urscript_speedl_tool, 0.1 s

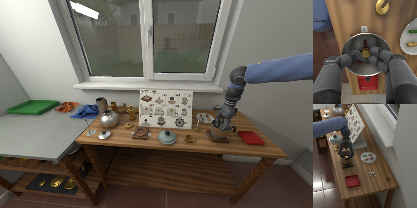R 433 484 537, 1 100 -1, 23 1 97, 24, tips 0 -24 177, 15 22 178, -15 23 178. Base. Camera 576, 0 49 87, 100 0 0

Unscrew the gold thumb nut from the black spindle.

speedl(in_tool([0.000, 0.000, 0.000, 0.00, 0.00, 0.00]), a=5)
rq_move(223)
set_thumb([0.000, 0.043, -0.001])
set_index([0.000, -0.044, -0.001])
set_middle([0.000, -0.046, -0.001])
set_base([0.000, 0.000, 0.00])
